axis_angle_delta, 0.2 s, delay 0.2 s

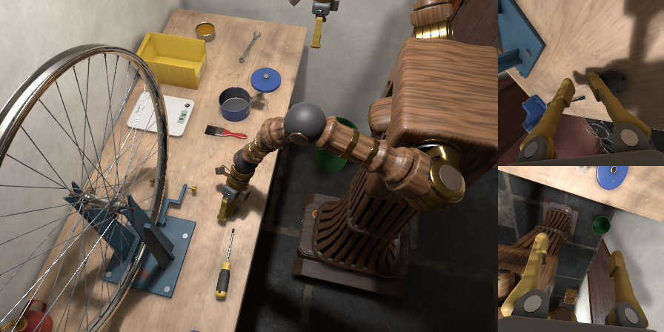R 366 -227 1224, -3 0 -100, 0 -100 0, 100. L 541 288 904, 22 53 -82, -32 -75 -57, 23. Camera 339 690 1998, 14 -47 -87, -97 -24 -3

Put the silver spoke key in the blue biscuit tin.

right position: 0.0 0.0 0.0; rotation: 0.88 -0.36 -0.30 0.1
left position: -1.4 -4.8 -0.1; rotation: -0.03 0.02 -1.00 12.6; gripper: 2.4
